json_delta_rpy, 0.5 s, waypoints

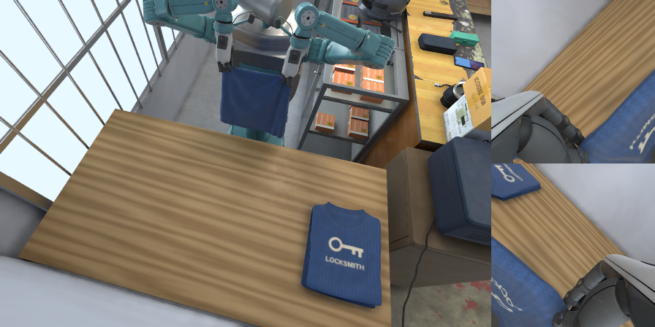R 370 -90 379, -27 0 -96, 96 0 -27, 2, tips 20 31 125, 22 49 125, 5 46 125. L 370 136 380, -27 1 -96, -96 0 27, 1, tips 14 -33 124, 21 -48 125, 4 -50 126. Base. Camera 1117 143 1045, -48 -9 -87, -25 97 4

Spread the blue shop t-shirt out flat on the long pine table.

{"right": {"position": {"x": -18.9, "y": -15.1, "z": -38.0}, "rotation": {"roll": -0.1, "pitch": 3.2, "yaw": 0.1}, "grip": 0.00, "thumb": {"thumb_x": 0.2, "thumb_y": 41.9, "thumb_z": -20.5}, "index": {"index_x": -4.6, "index_y": -27.5, "index_z": -16.2}, "middle": {"middle_x": 0.6, "middle_y": -13.0, "middle_z": -8.3}}, "left": {"position": {"x": -20.8, "y": -15.6, "z": -38.0}, "rotation": {"roll": -0.5, "pitch": 3.0, "yaw": 0.1}, "grip": 0.00, "thumb": {"thumb_x": 7.0, "thumb_y": -41.6, "thumb_z": -21.1}, "index": {"index_x": -4.0, "index_y": 25.0, "index_z": -14.1}, "middle": {"middle_x": 1.9, "middle_y": 13.8, "middle_z": -8.1}}, "base": {"forward": 0.4, "left": 0.0, "turn_left": 0.0}}
